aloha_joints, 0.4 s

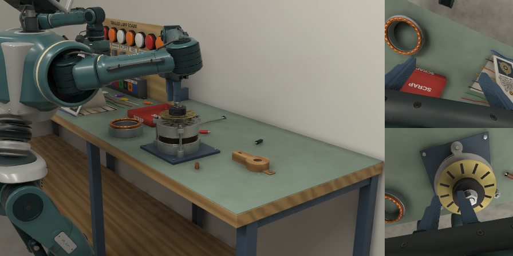R joints 103 43 -91 109 100 -94 -113, 427 -158 1022, 1 0 -100, -1 -100 0, 30. L joints 119 61 -98 126 111 -96 74, 343 228 1064, 1 1 -100, -15 99 1, 110. Torso joints 380. Base. Camera -467 -1493 1412, 56 77 -29, 81 -59 0
[2.072, 1.057, -1.703, 2.200, 1.932, -1.677, 1.300, 1.00, 1.791, 0.744, -1.597, 1.897, 1.752, -1.632, -1.974, 0.28, 0.380, 0.000, 0.000, 0.000]

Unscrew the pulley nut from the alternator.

[2.071, 1.050, -1.704, 2.194, 1.933, -1.677, 1.300, 1.00, 1.806, 0.847, -1.607, 1.986, 1.764, -1.635, -1.991, 0.28, 0.380, 0.000, 0.000, -0.001]
